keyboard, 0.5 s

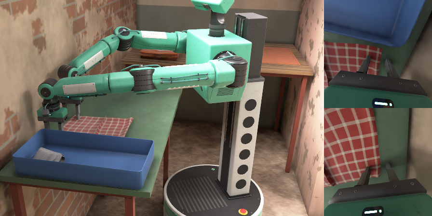R -409 716 1503, -1 100 -1, -99 -1 13, 47. L -436 717 1319, 1 100 0, -99 1 13, 45. Base. Camera 731, 1 41 91, 100 -2 0

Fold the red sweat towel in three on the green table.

R> d6 f3 s1 x34 L> d7 f3 s1 x32
